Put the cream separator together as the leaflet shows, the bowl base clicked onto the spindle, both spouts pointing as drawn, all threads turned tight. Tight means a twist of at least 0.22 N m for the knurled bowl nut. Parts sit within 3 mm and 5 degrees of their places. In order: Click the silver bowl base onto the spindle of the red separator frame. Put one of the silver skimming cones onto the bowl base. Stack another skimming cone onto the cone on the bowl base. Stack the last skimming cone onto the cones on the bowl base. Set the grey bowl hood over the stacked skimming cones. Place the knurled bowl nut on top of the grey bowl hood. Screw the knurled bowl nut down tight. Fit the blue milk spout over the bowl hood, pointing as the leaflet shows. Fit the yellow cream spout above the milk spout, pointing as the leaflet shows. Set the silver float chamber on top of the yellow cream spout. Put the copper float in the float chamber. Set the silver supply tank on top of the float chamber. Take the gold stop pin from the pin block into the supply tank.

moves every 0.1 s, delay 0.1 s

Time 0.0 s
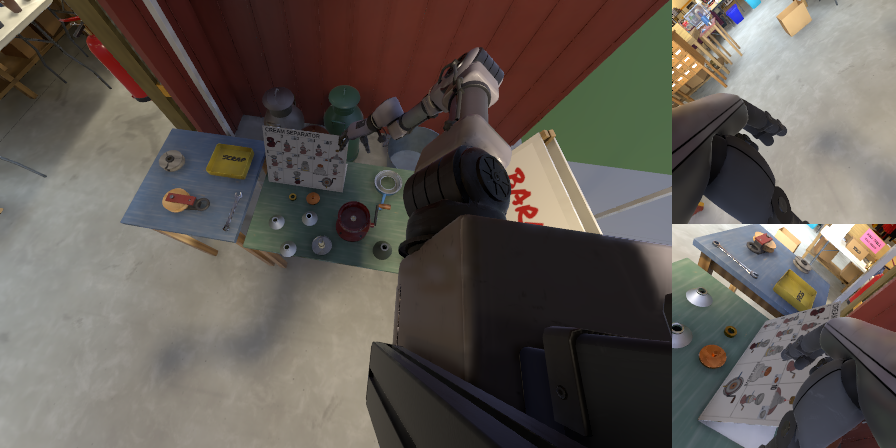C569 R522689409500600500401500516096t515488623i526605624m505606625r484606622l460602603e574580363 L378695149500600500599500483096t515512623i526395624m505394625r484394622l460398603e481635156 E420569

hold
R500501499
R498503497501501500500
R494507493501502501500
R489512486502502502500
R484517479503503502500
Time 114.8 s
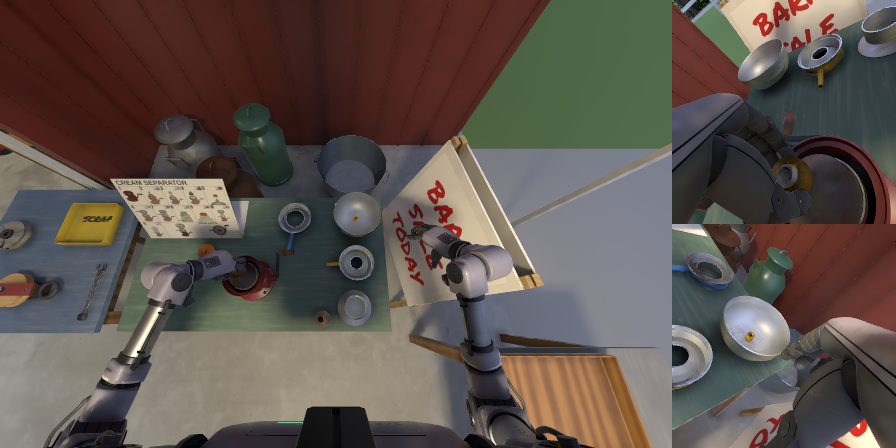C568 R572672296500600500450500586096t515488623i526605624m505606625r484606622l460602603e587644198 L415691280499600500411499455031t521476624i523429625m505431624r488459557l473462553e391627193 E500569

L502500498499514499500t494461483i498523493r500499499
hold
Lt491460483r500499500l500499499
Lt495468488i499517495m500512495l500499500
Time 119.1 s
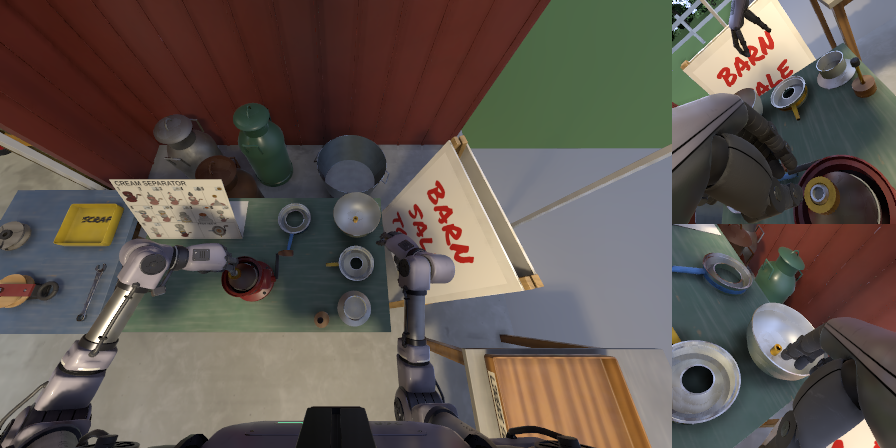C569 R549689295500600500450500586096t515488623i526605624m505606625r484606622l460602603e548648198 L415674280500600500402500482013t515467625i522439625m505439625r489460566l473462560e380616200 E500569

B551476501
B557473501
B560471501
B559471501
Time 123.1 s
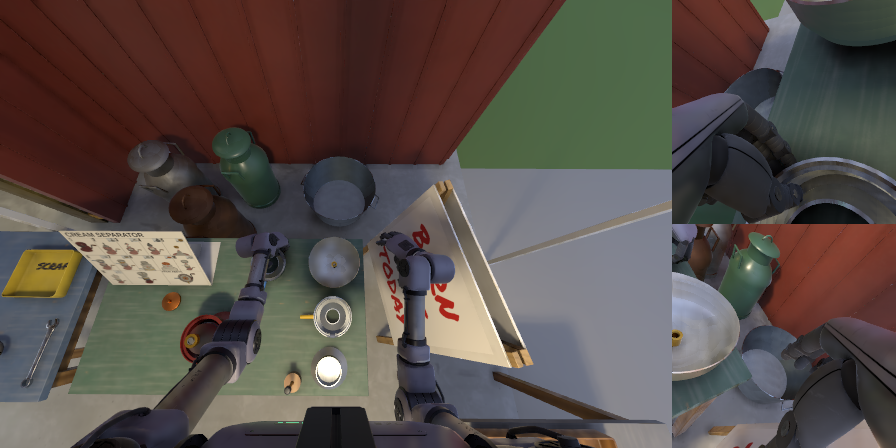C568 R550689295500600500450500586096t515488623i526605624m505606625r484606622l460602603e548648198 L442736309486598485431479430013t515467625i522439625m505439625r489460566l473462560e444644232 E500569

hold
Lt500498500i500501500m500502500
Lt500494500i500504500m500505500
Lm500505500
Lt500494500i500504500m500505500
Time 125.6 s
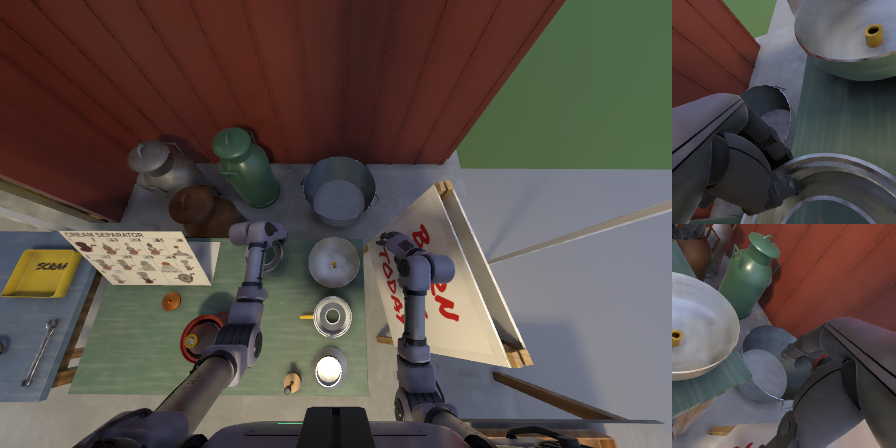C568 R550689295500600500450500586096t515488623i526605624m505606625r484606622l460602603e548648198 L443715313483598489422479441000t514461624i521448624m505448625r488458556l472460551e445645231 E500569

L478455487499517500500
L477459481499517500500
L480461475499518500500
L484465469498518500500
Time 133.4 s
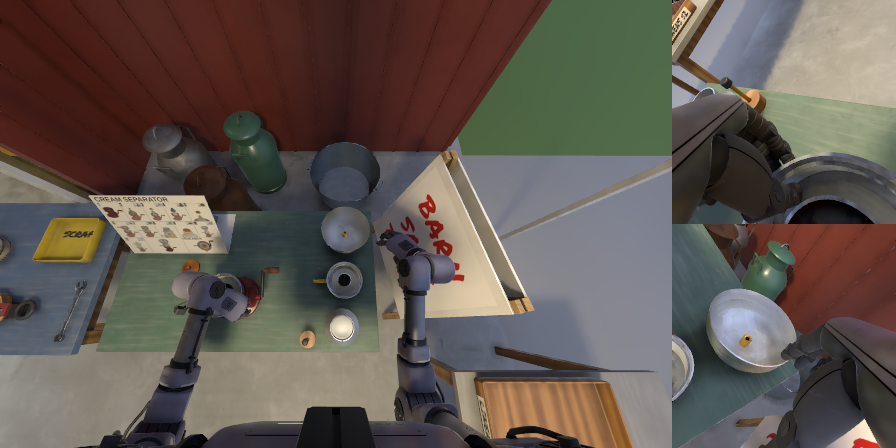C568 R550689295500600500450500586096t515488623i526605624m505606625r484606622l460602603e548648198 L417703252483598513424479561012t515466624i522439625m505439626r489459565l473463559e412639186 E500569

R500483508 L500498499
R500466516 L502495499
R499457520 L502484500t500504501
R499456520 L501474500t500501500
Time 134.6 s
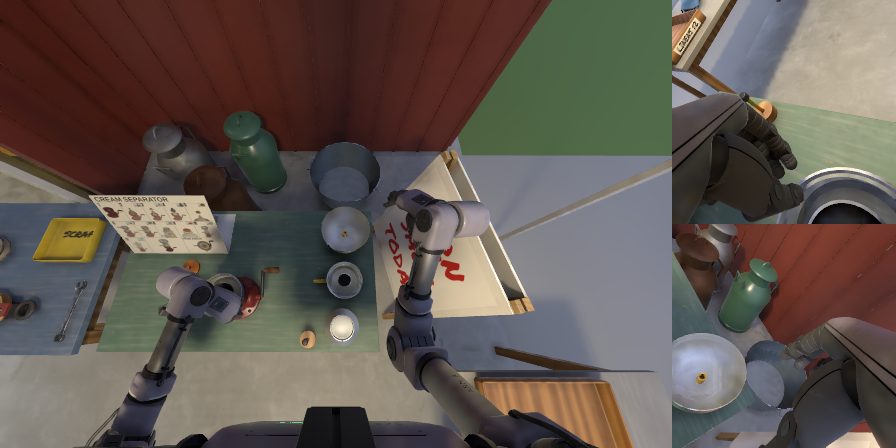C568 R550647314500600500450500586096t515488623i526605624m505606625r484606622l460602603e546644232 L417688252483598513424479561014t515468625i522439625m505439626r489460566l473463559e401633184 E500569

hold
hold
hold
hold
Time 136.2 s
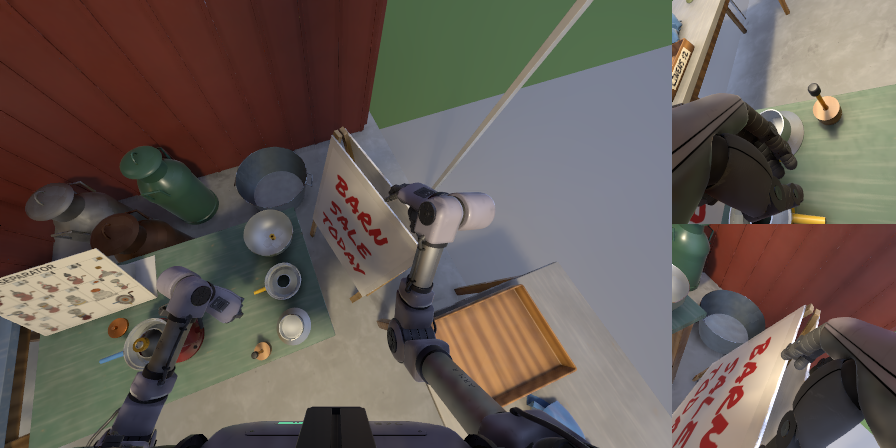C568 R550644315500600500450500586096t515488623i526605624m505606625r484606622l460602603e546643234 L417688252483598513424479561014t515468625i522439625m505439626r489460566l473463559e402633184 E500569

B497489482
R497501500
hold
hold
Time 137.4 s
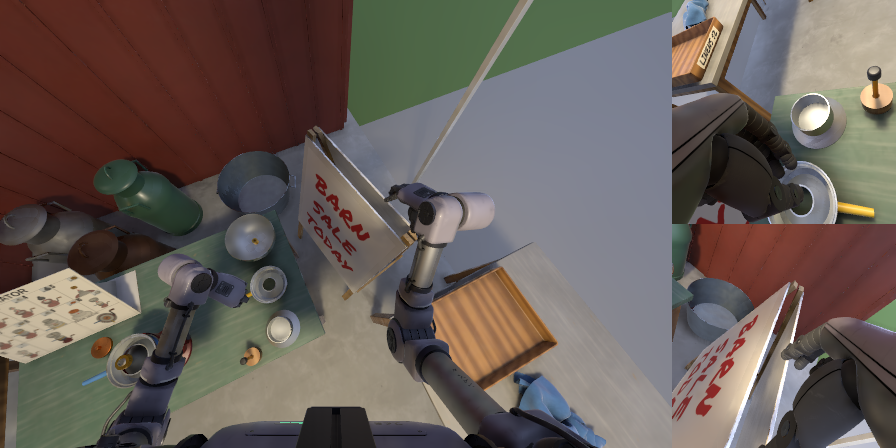C568 R550644315500600500450500586096t515488623i526605624m505606625r484606622l460602603e546643234 L422685262481598509412479543014t515468625i522439625m505439626r489460566l473463559e407638193 E500569

L531533519500483501500
L531535517501484501500
L531537515501483500500
L531539515501483500500
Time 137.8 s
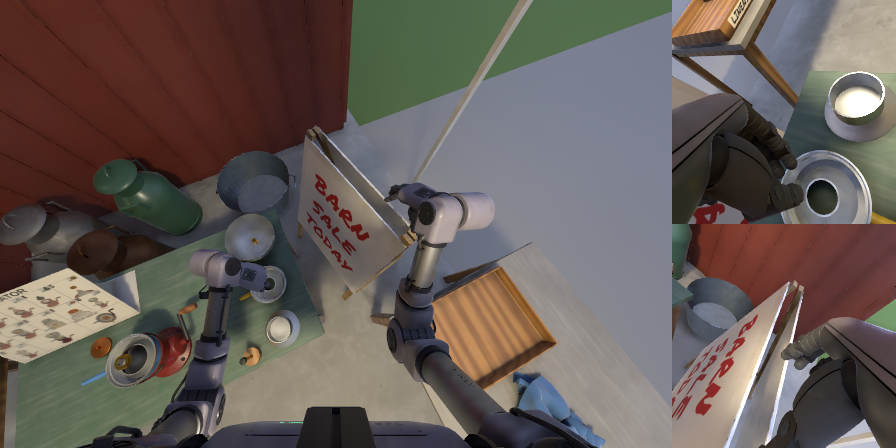C568 R550644315500600500450500586096t515488623i526605624m505606625r484606622l460602603e546643234 L434698271480598504404479521014t515468625i522439625m505439626r489460566l473463559e430647199 E500569

L529539513501484501500
L527542512501483501500
L522543509501483500500
L515542507501484500500
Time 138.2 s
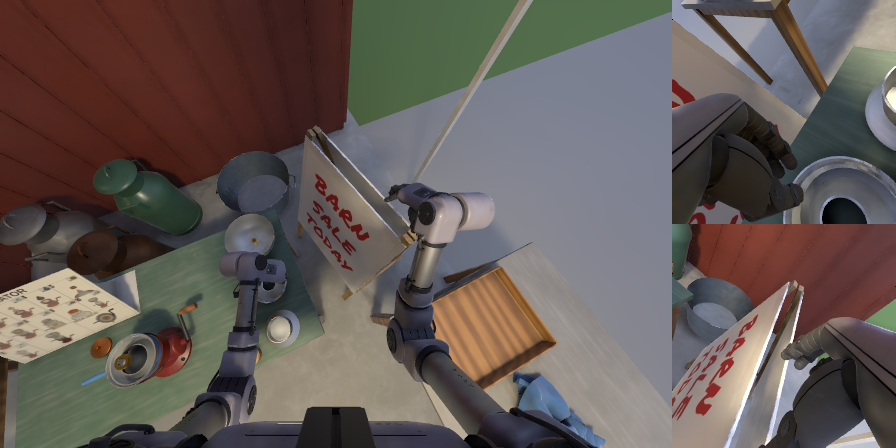C568 R550644315500600500450500586096t515488623i526605624m505606625r484606622l460602603e546643234 L446714277479598499402479498014t515468625i522439625m505439626r489460566l473463559e445649203 E500569

L508527504501490500500
L502511501
hold
hold
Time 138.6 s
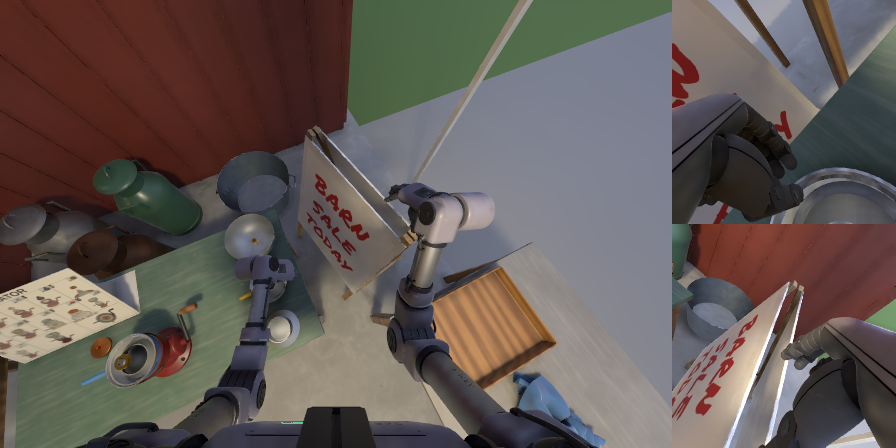C568 R550644315500600500450500586096t515488623i526605624m505606625r484606622l460602603e546643234 L451726279480598496404479483014t515468625i522439625m505439626r489460566l473463559e449649206 E500569

hold
hold
L499500499
hold
hold
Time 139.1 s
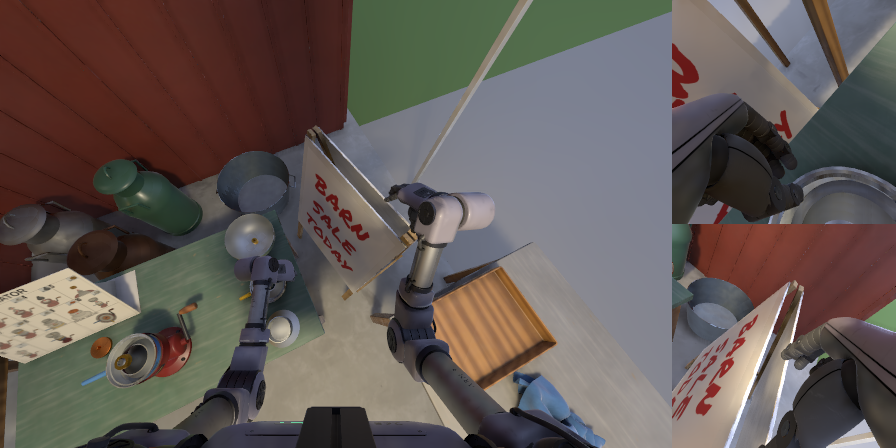C568 R550644315500600500450500586096t515488623i526605624m505606625r484606622l460602603e546643234 L451726279480598496404479483014t515468625i522439625m505439626r489460566l473463559e449649205 E500569

hold
L500511500500499500500
L500522500
L500526499
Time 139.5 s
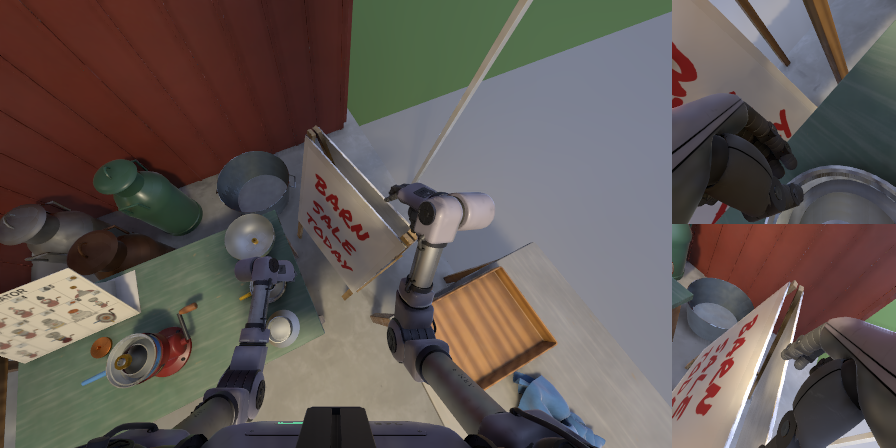C568 R550644315500600500450500586096t515488623i526605624m505606625r484606622l460602603e546643234 L451729279480598496404479482014t515468625i522439625m505439626r489460566l473463559e449649205 E500569

L500522500
L500514500
hold
hold
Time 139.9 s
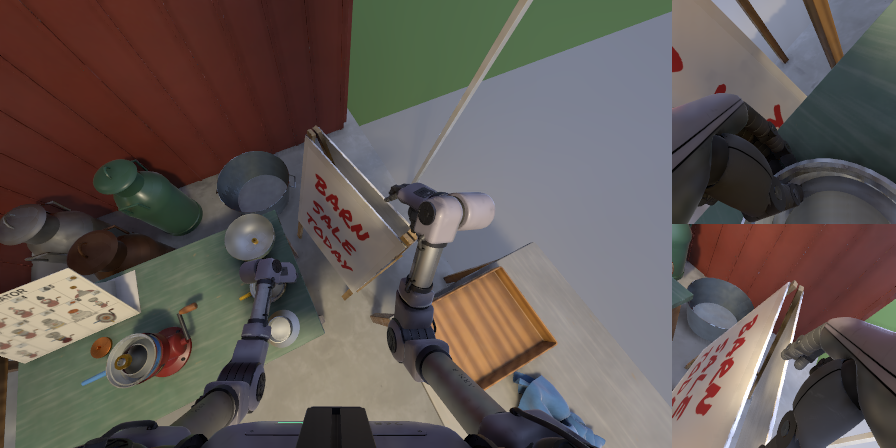C568 R550644315500600500450500586096t515488623i526605624m505606625r484606622l460602603e546643234 L451737279480598496404479482014t515468625i522439625m505439626r489460566l473463559e448649209 E500569

Lt500497500i500502500m500502500
Lt500494500i500505500m500506500
Lt500494500
L500500500t500499500i499506500m500506500
Lt500501499i499506500m500506500
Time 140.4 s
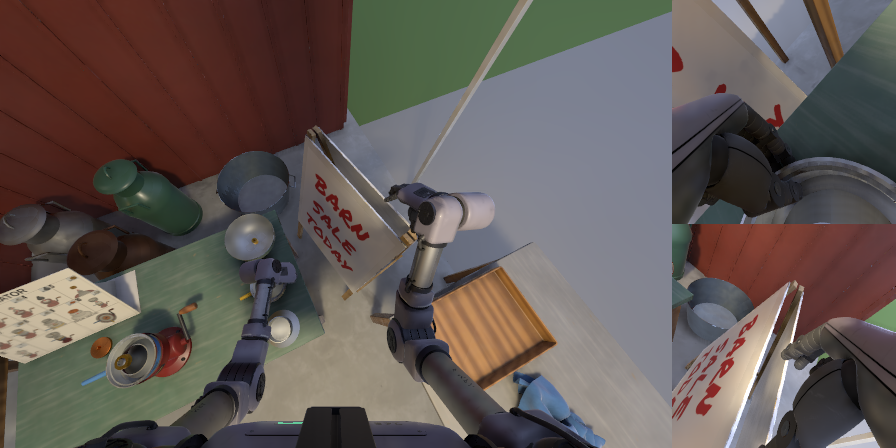C568 R550644315500600500450500586096t515488623i526605624m505606625r484606622l460602603e546643234 L450736279480598496404479482006t515464625i521442626m505443626r489460566l473463559e448649209 E500569

Li499506500
Lt501486496i500505498m500505497
Lt503470488i499511494m500511492r500500497l500500498
Lt506458478i499517490m500516488
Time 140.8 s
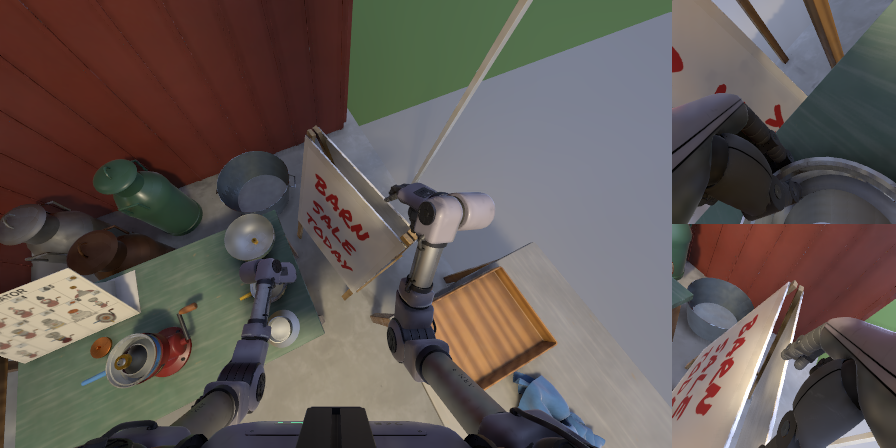C568 R550644315500600500450500586096t515488623i526605624m505606625r484606622l460602603e546643234 L451736279480598496404479482001t515464624i521448626m505448626r489460566l473463559e448649209 E500569

Lt506460478i498519489m500518488r500500497l500500497
Lt506462478m500519488r500500497
L500498500l500500498
L500491500500500501500r500500497l500500498
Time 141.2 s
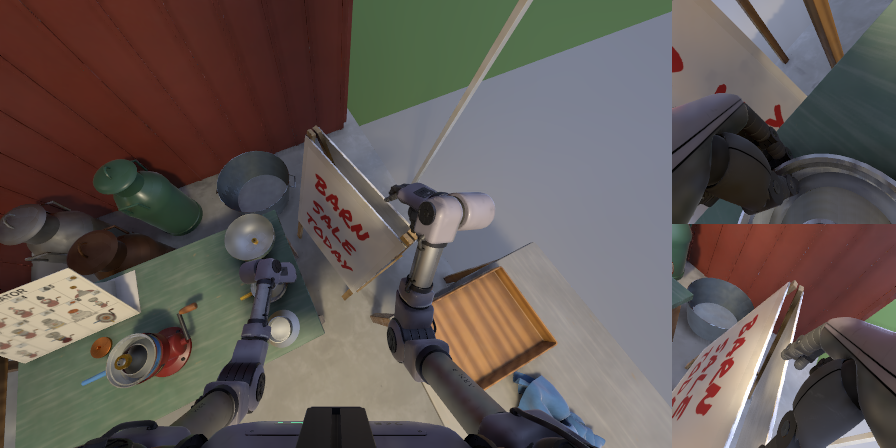C568 R550644315500600500450500586096t515488623i526605624m505606625r484606622l460602603e546643234 L451736279480598496404480482000t514460624i521447625m505447625r489460562l473463556e448649209 E500569

L498482501500499501500r500499497l500500498
L490469503500492501500
L480460505500486500500r500499497l500499498
L475456506500482500500
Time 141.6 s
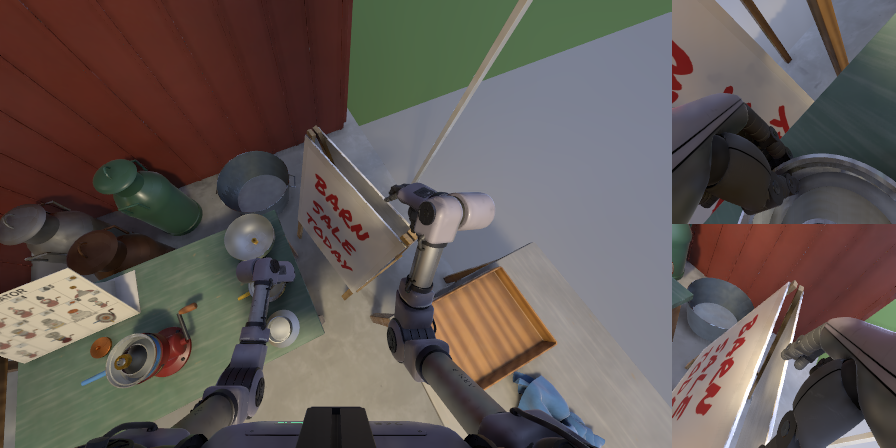C568 R550644315500600500450500586096t515488623i526605624m505606625r484606622l460602603e546643234 L449729279480598496405479478000t514460624i521447625m505447625r488459558l473463554e447649206 E500569

L475457507500481500500
L475457507500481500500r500499499l500499498
L474456507499481500500
L474456506499481501500
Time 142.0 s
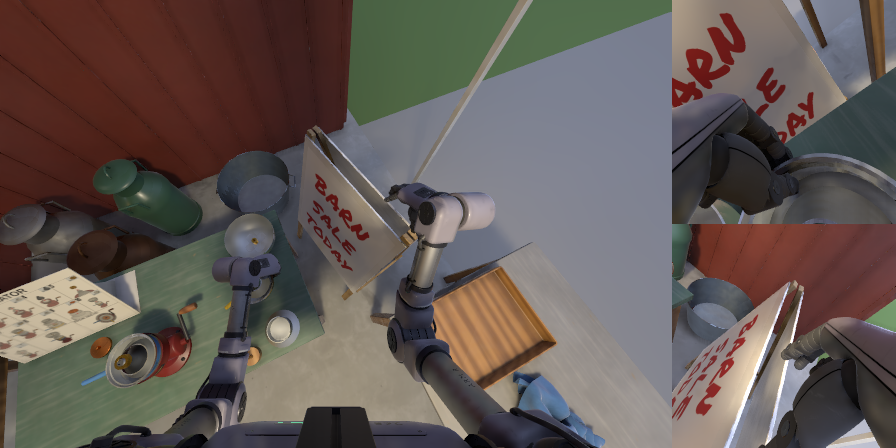C568 R550644315500600500450500586096t515488623i526605624m505606625r484606622l460602603e546643234 L439711281482598491414480454000t514460624i521447625m505447625r488459556l473462552e437648199 E500569

L475456507500481500500
L475458508500481500500r500499500l500499500
L474460509499482500500
L473462512499481500500
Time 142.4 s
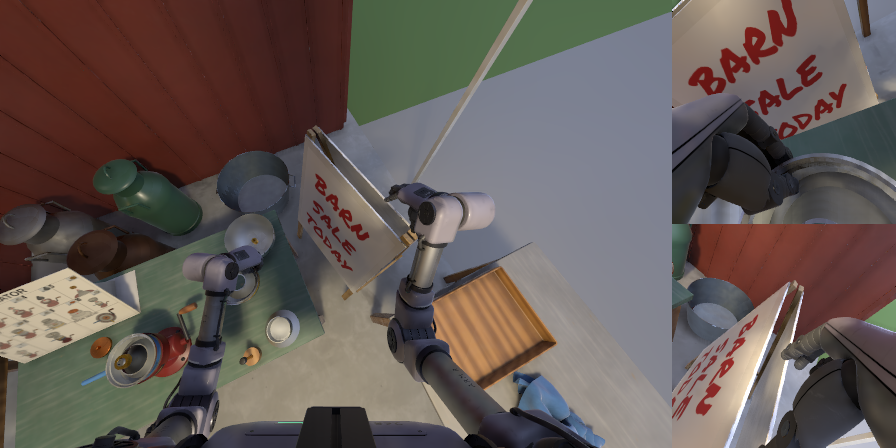C568 R550644315500600500450500586096t515488623i526605624m505606625r484606622l460602603e546643234 L429694284485598486429480432000t514460624i521447625m505447625r488458556l472461551e423645196 E500569

L472465514500481500500
L472472519500481500500
L473479522500482501500
L482489516500489501500
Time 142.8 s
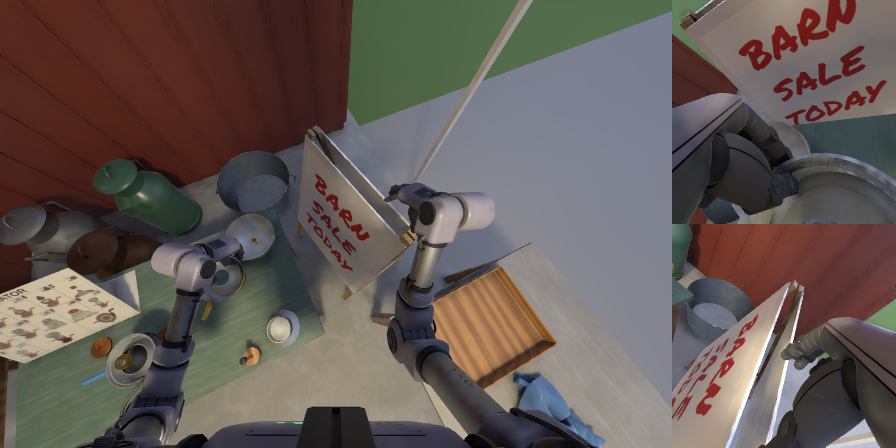C568 R550644315500600500450500586096t515488623i526605624m505606625r484606622l460602603e546643234 L418679290490598483450480416000t514460624i521447625m505447625r488457556l472460551e407639199 E500569

hold
hold
hold
L500499501499500500500 B500501501
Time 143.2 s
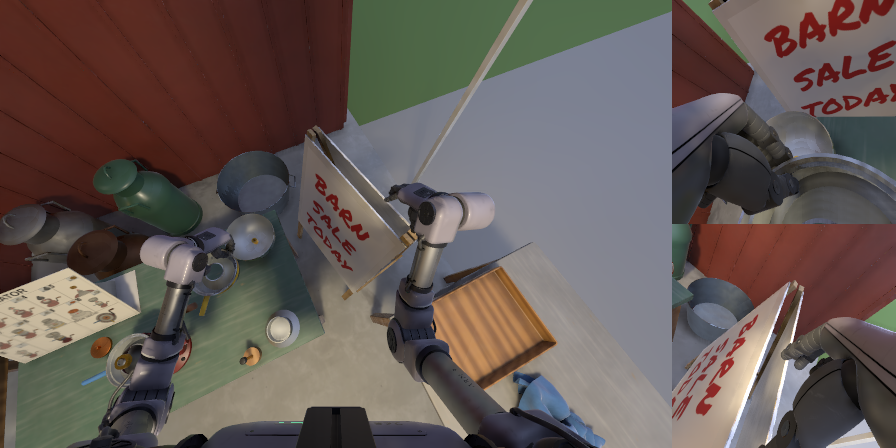C568 R550644315500600500450500586096t515488623i526605624m505606625r484606622l460602603e546643234 L413677293491598482458480411000t514460624i521447625m505447625r488457556l472460551e404637202 E500569

B499505509
B497513523
B494522539
B492531553
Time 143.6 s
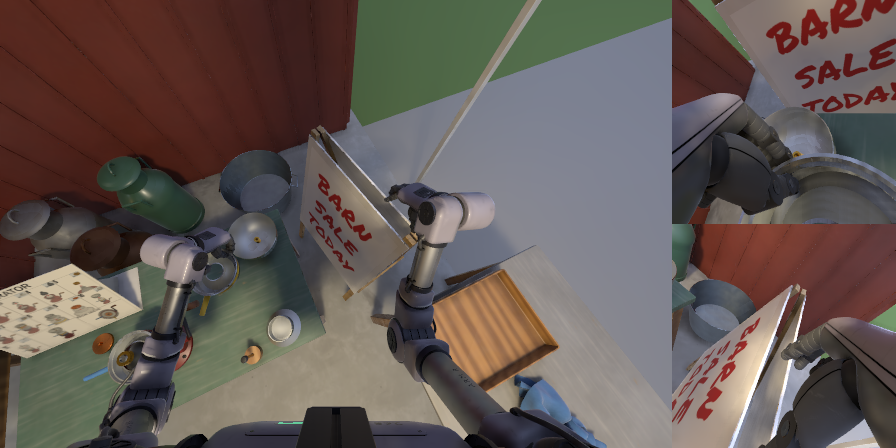C568 R550644315500600500450500586096t515488623i526605624m505606625r484606622l460602603e546643234 L414677294491598481458479411000t514460624i521447625m505447625r488457556l472460551e404637202 E500569

Lt507462478 B490537564
B488540571
B487542575
B487541574
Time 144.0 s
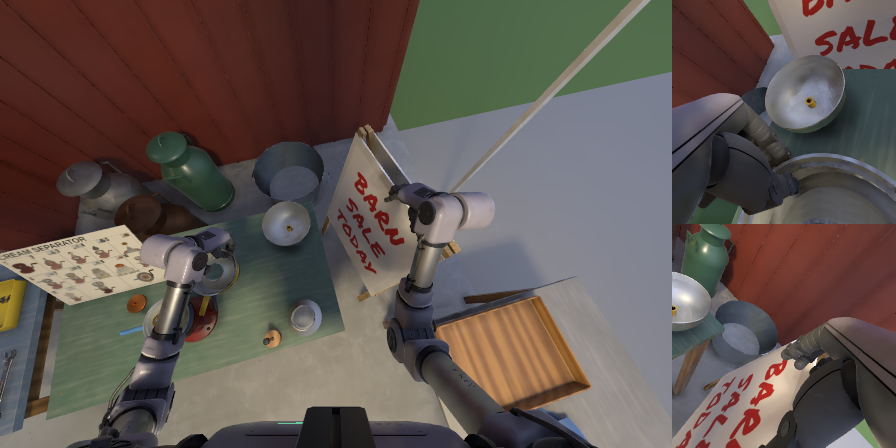C568 R550644316500600500450500586096t515488623i526605624m505606625r484606622l460602603e546643234 L413677294491598482458480411000t514460624i521447625m505447625r488457556l472460551e404637202 E500569

B489538568
B491532558
B493525545
L502500500 B496516530
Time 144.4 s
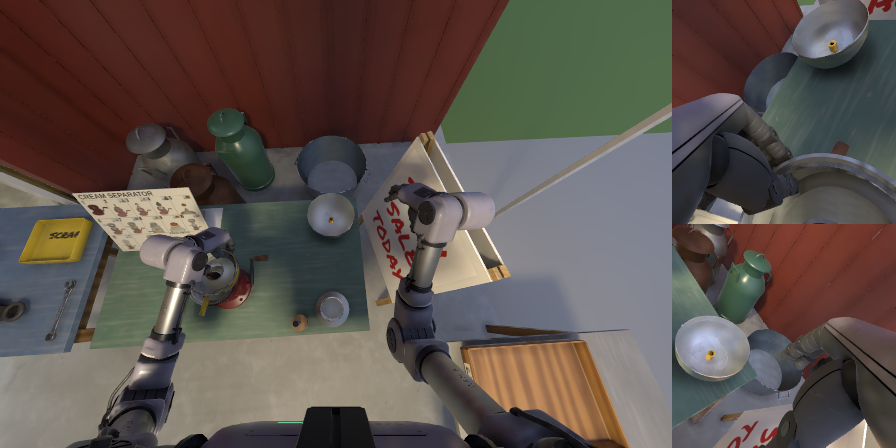C568 R549644315500600500450500586096t515488623i526605624m505606625r484606622l460602603e546643234 L413677294491598481458479411000t514460624i521447625m505447625r488457556l472460551e404637202 E500569

B498507512
hold
hold
hold
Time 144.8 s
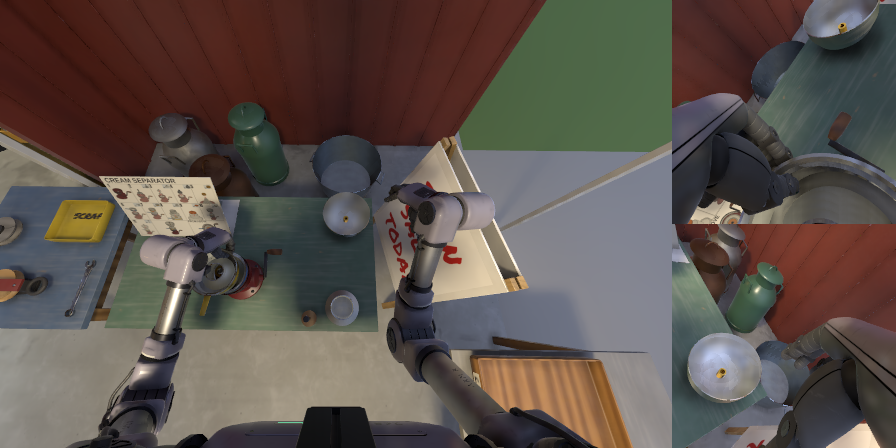C568 R550644315500600500450500586096t515488623i526605624m505606625r484606622l460602603e546643234 L413677294491598482458480411000t514460624i521447625m505447625r488457556l472460551e404637202 E500569

hold
hold
hold
L493513504500496500500
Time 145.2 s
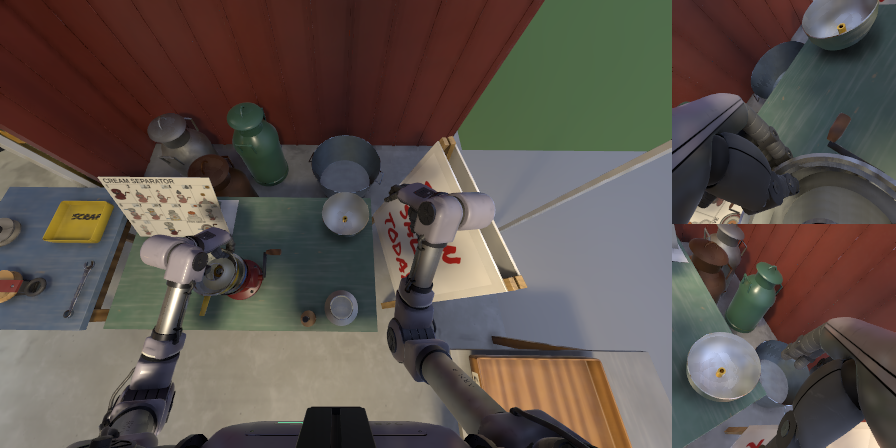C568 R550644315500600500450500586096t515488623i526605624m505606625r484606622l460602603e546643234 L413677293491598481458479412000t514460624i521447625m505447625r488457556l472460551e404637202 E500569

L487526508499491500500
L484532509499489500500
L485530509500490500500
L489520505500493501500
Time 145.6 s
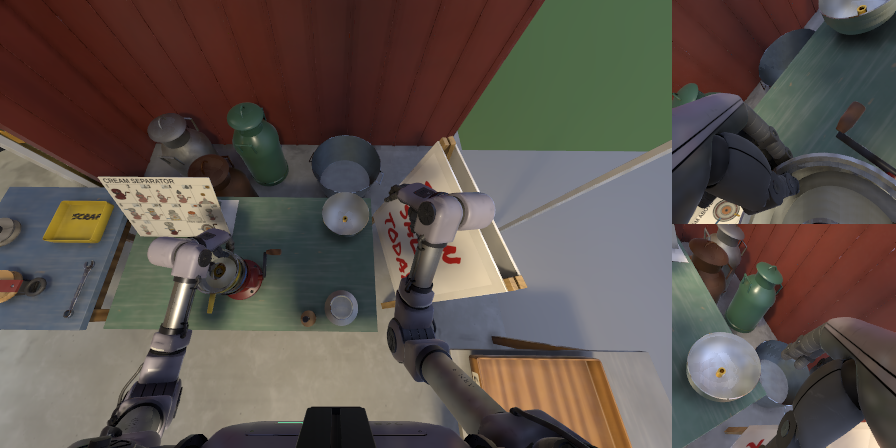C568 R550644315500600500450500586096t515488623i526605624m505606625r484606622l460602603e546643234 L408687296494598480469479407000t514460624i521447625m505447625r488457556l472460551e407639204 E500569

hold
hold
hold
L500500500
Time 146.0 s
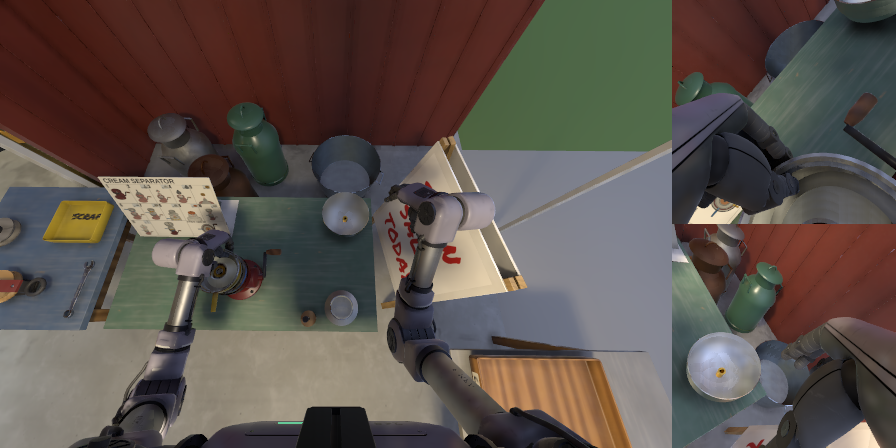C568 R550644315500600500450500586096t515488623i526605624m505606625r484606622l460602603e546643234 L406690297494598480473479406000t514460624i521447625m505447625r488457556l472460551e408640204 E500569

Lt508462477
L501500501
hold
hold
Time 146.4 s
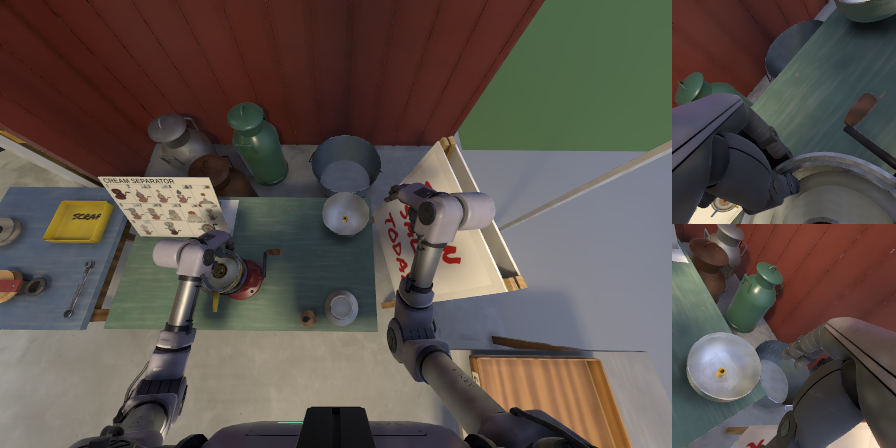C568 R550644315500600500450500586096t515488623i526605624m505606625r484606622l460602603e546643234 L407690297494598480473479406000t515459624i521447625m505447625r488457556l472460551e409640204 E500569

hold
L500503500501502500500
L499508499501503500500
L499511499501502500500
L500511499
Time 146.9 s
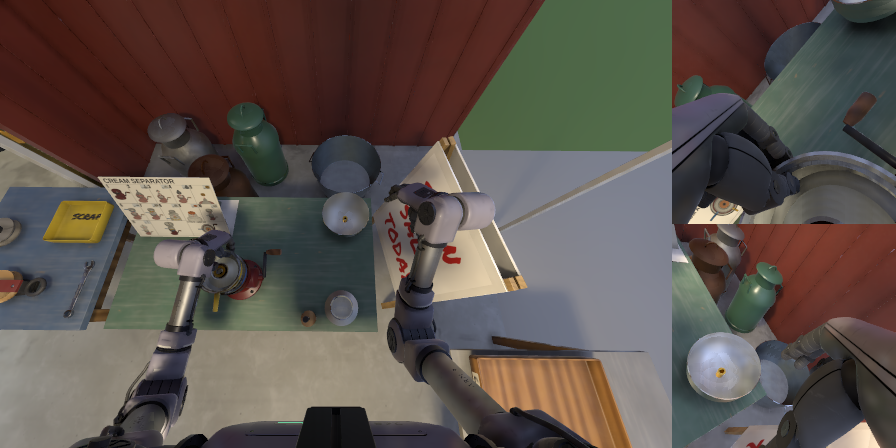C568 R550644315500600500450500586096t515488623i526605624m505606625r484606622l460602603e546643234 L407692297494598481471480406000t515459624i521447625m505447625r488457556l472460551e409640204 E500569

L500507500
hold
L500501500
hold
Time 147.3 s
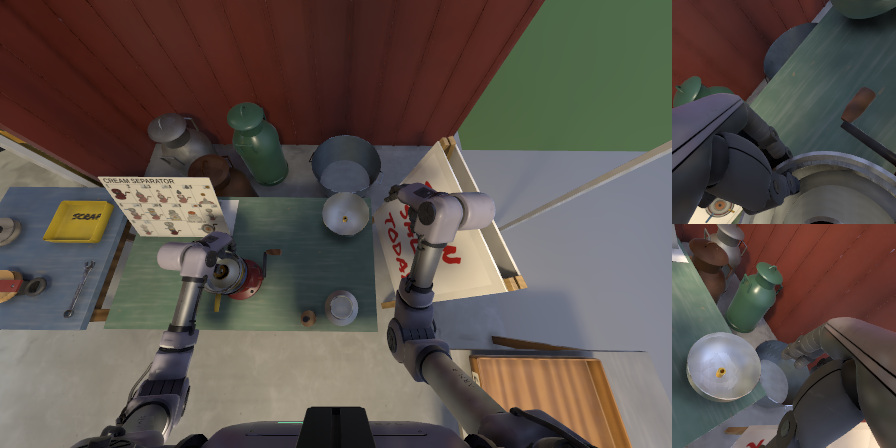C568 R550644315500600500450500586096t515488623i526605624m505606625r484606622l460602603e546643234 L407695297494598482470481406000t515459624i521447625m505447625r488457556l472460551e410640204 E500569

Lt505470485i499515493m500514492
Lt502489496i500505498m500505497
Lt500501500i500499500m500499500
hold
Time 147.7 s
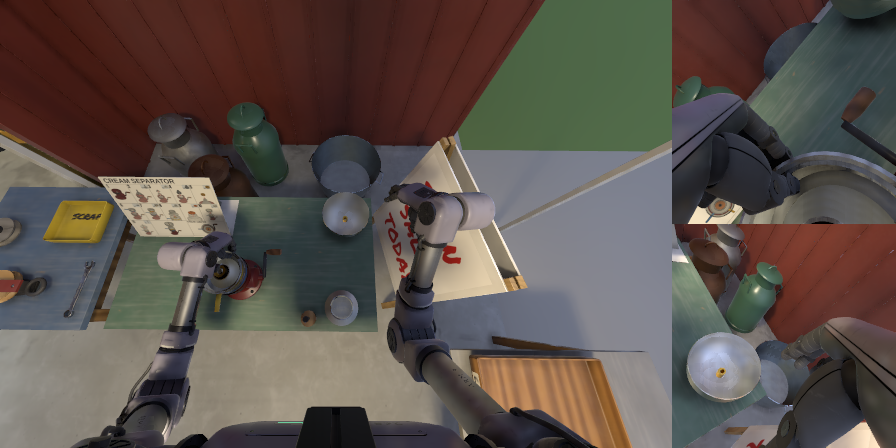C568 R550644315500600500450500586096t515488623i526605624m505606625r484606622l460602603e546643234 L407695297494598482470481406000t515460624i521446625m505447625r488457556l472460551e410640204 E500569

Li500499500m500499500
Lt500500499m500499500
Lt500502500i500497500m500497500
Lt500505500i501494500m500492500r500501503l500501502
Lt500506500i501493500r500501505l500502505
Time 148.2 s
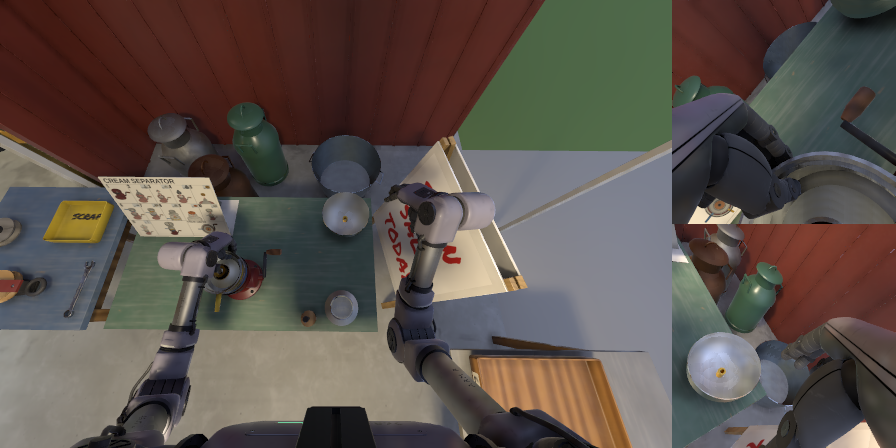C568 R550644315500600500450500586096t515488623i526605624m505606625r484606622l460602603e546643234 L407695297494598482470481406003t515463624i521444625m505445625r488457556l472460551e410641204 E500569

Lt500504500i500496500m500496500r500501505l501502506
Lr500501505l500501505
Lr500501505l500500504
Lr500501504l500500502
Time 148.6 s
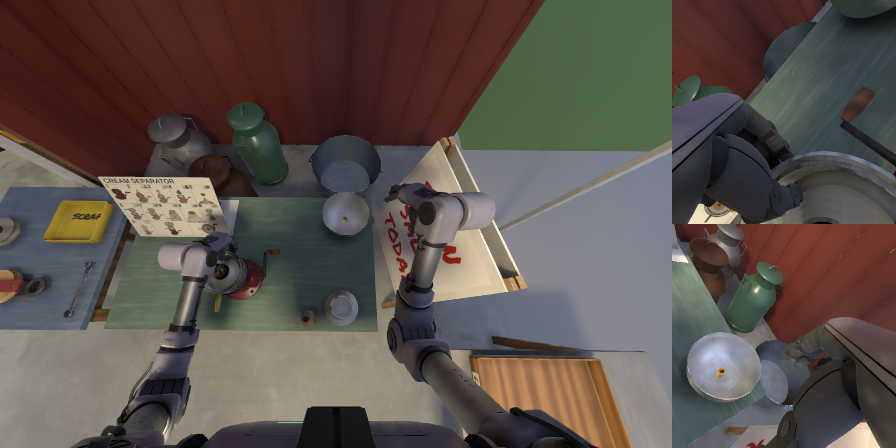C568 R550644315500600500450500586096t515488623i526605624m505606625r484606622l460602603e546643234 L407695297494598482470481406014t515468624i522438625m505439625r488458562l473462557e410641204 E500569

Lr500501503
hold
hold
L501498501
L501493503
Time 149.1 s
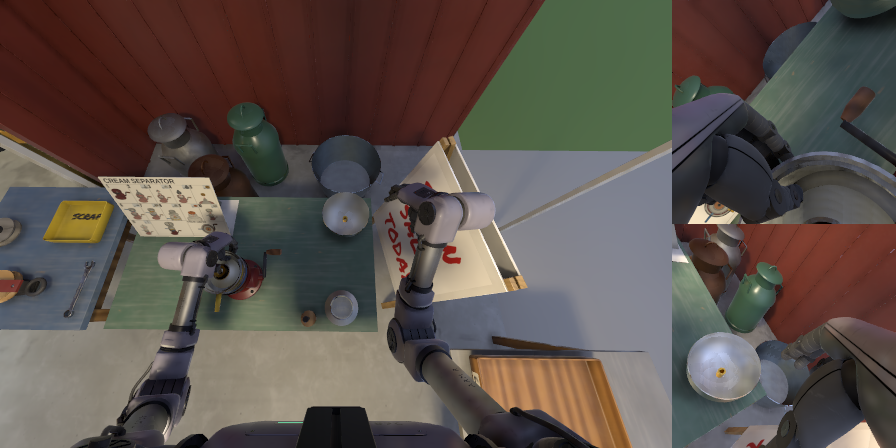C568 R550644315500600500450500586096t515488623i526605624m505606625r484606622l460602603e546643234 L407695297494598482470481406014t515468624i522438625m505439625r489460566l473462559e410641204 E500569

L501477503
L500461502
L499452500
L499454500
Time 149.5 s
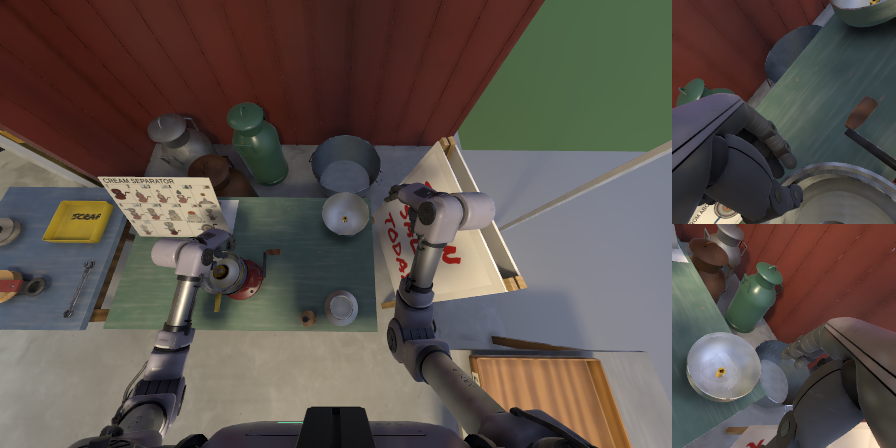C568 R550644315500600500450500586096t515488623i526605624m505606625r484606622l460602603e546643234 L407687298494598482470481406014t515468624i522438625m505439625r489460566l473462559e407639204 E500569

L500471500
L500490500
hold
hold
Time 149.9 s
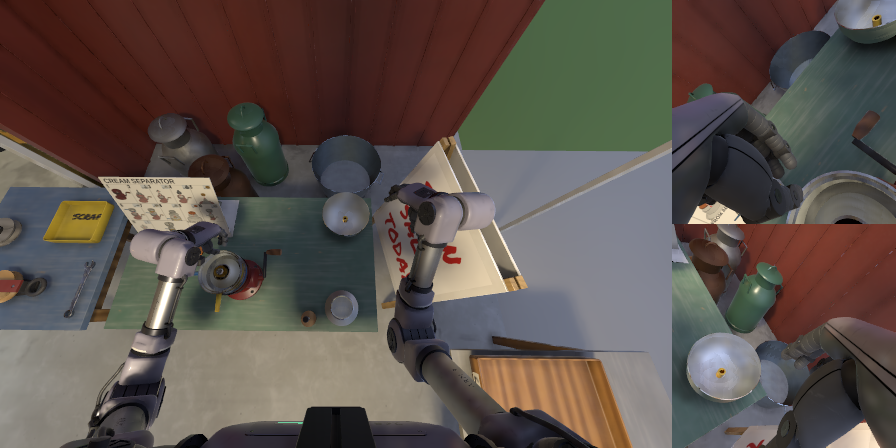C568 R550644315500600500450500586096t515488623i526605624m505606625r484606622l460602603e546643234 L407674298493598482470481406014t515468624i522438625m505439625r489460566l473462559e400635205 E500569

B500499499
B496494491
B490484477
B482473461
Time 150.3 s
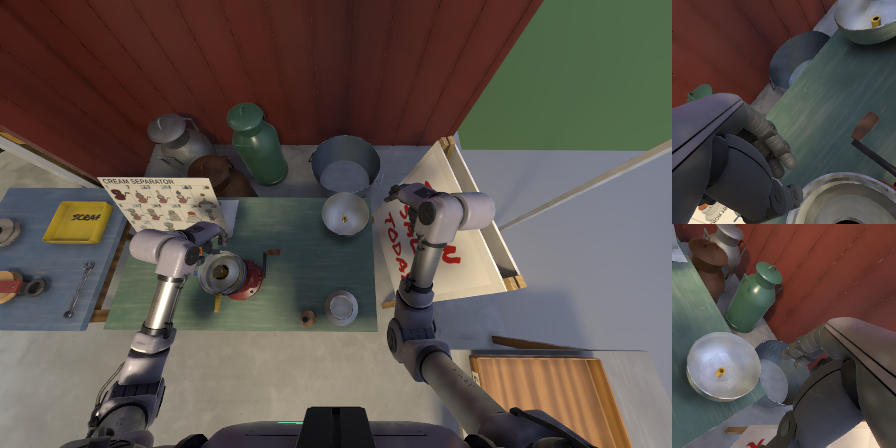C568 R549644315500600500450500586096t515488623i526605624m505606625r484606622l460602603e546643234 L406674298493598482470481406014t515468624i522438625m505439625r489460566l473462559e400635205 E500569

B476463447
B470456435
B467452429
B466450426
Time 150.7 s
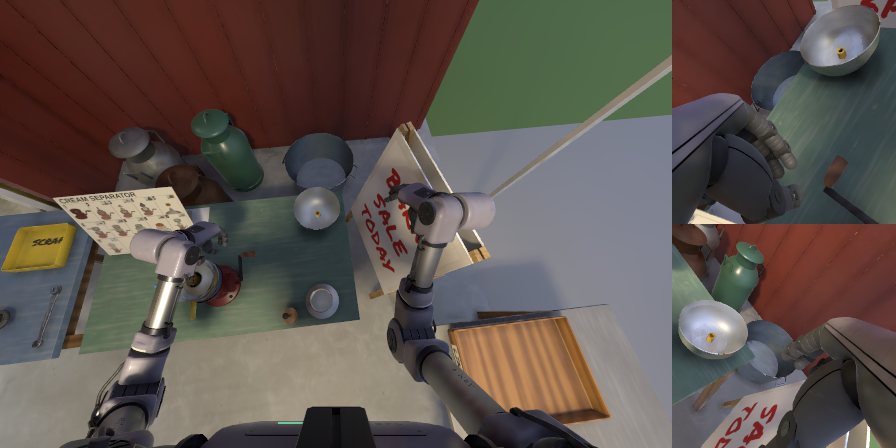C568 R550644315500600500450500586096t515488623i526605624m505606625r484606622l460602603e546643234 L407674298494598482470480407014t515468624i522438625m505439625r489460566l473462559e400635205 E500569

B467451429
B470455434
B474462444
B481472458
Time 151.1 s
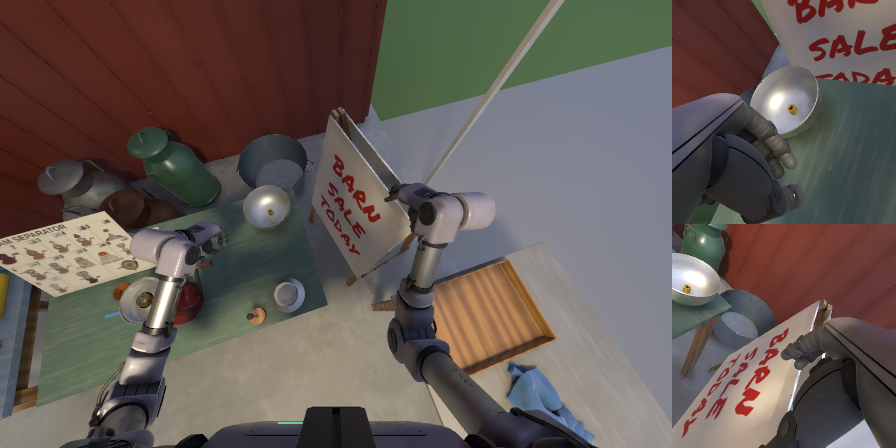C568 R550644315500600500450500586096t515488623i526605624m505606625r484606622l460602603e546643234 L407674298493598481470480407014t515468624i522438625m505439625r489460566l473462559e400635205 E500569

B489483474
hold
hold
hold
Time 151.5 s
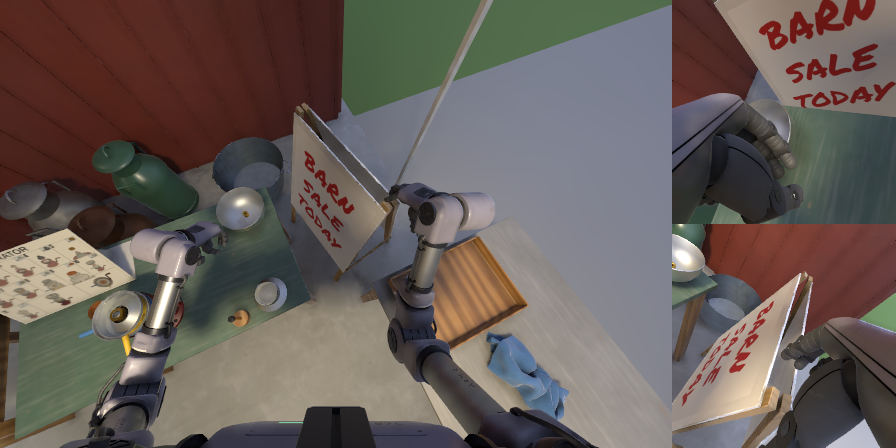C568 R550644315500600500450500586096t515488623i526605624m505606625r484606622l460602603e546643234 L407674298493598481470480407014t515468624i522438625m505439625r489460566l473462559e400635205 E500569

hold
hold
hold
hold
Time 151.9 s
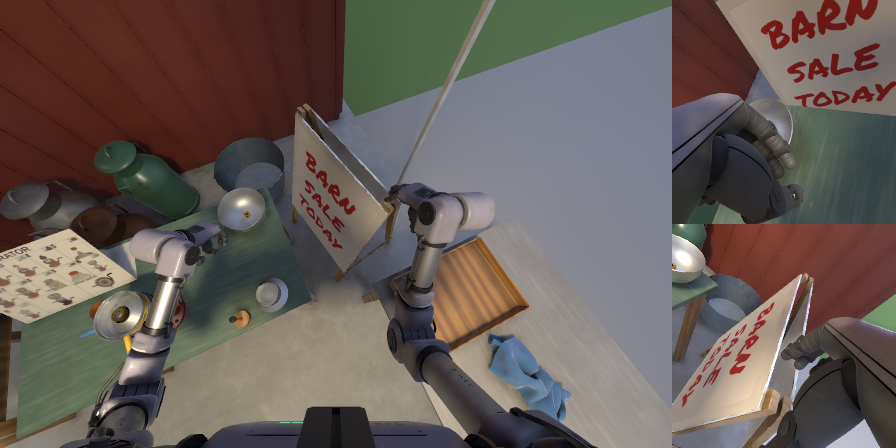C568 R550644315500600500450500586096t515488623i526605624m505606625r484606622l460602603e546643234 L407674298494598482470481406014t515468624i522438625m505439625r489460566l473462559e400635205 E500569

L506503495500498500500
L513508490501496500500
L520520485501495499500
L522531483501495499500
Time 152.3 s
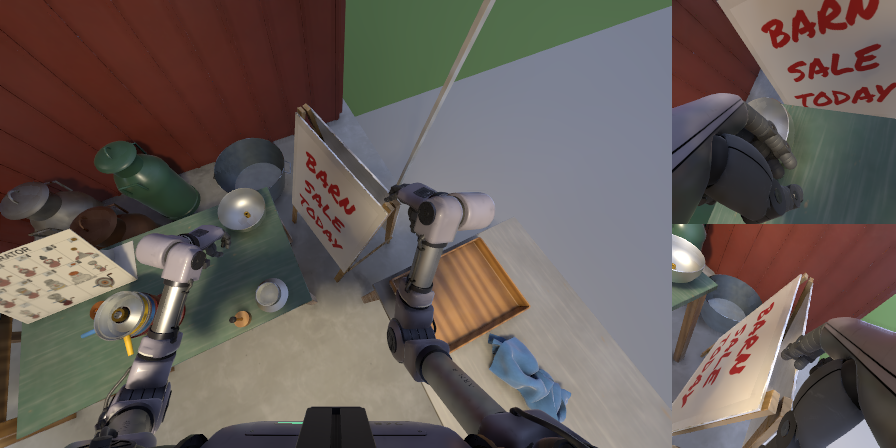C568 R550644315500600500450500586096t515488623i526605624m505606625r484606622l460602603e546643234 L410676296494598482474481405014t515468624i522438625m505439625r489460566l473462559e403636203 E500569

L523538481500495500500
L524542481501495500500
L525544481501495500500
L525545480501495500500
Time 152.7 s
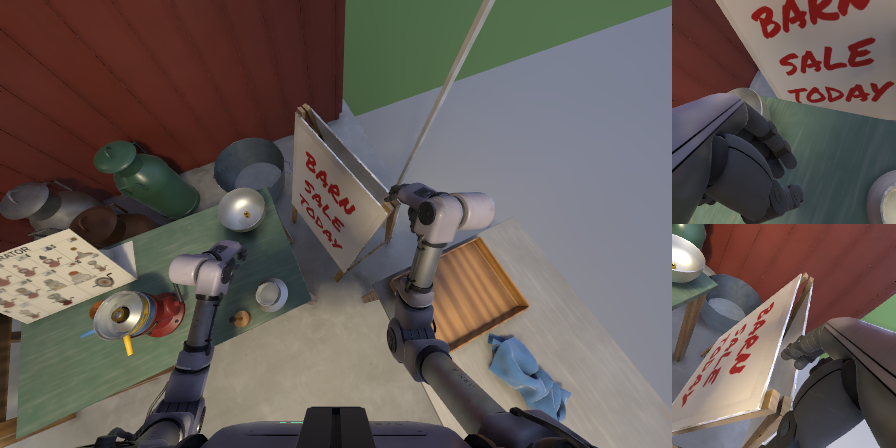C568 R550644315500600500450500586096t515488623i526605624m505606625r484606622l460602603e546643234 L420692288497598483481483403014t515468624i522438625m505439625r489460566l473462559e419643194 E500569

L525545480501495500500
L525545480501495500500
L525546480501495500500
L523541482501496500500
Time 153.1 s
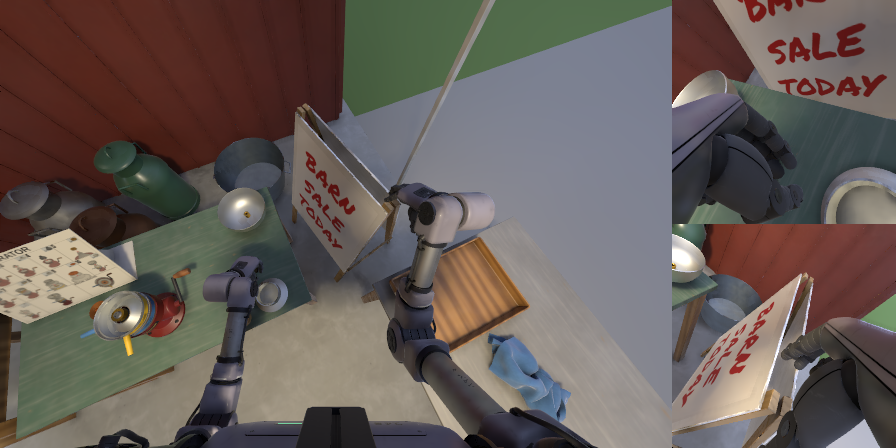C568 R550644315500600500450500586096t515488623i526605624m505606625r484606622l460602603e546643234 L430711280498599484488483402014t515468624i522438625m505439625r489460566l473462559e437646187 E500569

L515526488501497500500
L506510495
hold
hold
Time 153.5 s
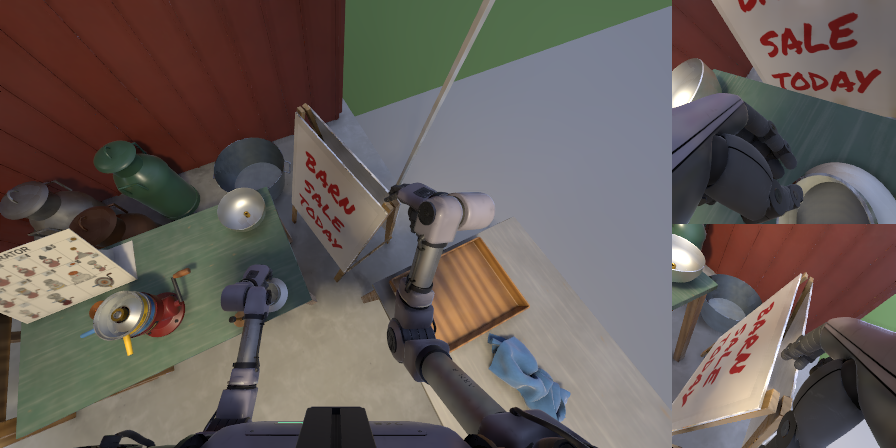C568 R550644315500600500450500586096t515488623i526605624m505606625r484606622l460602603e546643234 L436720276499599485491485402014t515468624i522438625m505439625r489460566l473462559e446646184 E500569

hold
hold
L499499501
L498499500
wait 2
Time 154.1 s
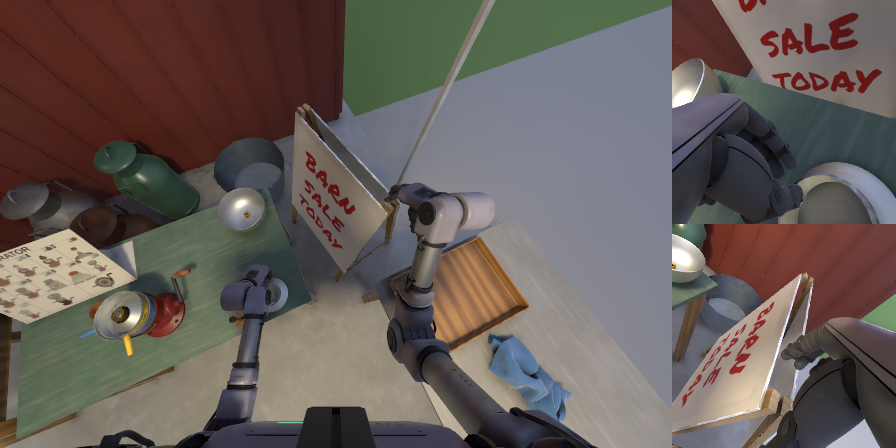C568 R550644315500600500450500586096t515488623i526605624m505606625r484606622l460602603e546643234 L435720276499599485491485402014t515468624i522438625m505439625r489460566l473462559e445646184 E500569

hold
L501511501
L501522501
L502526501
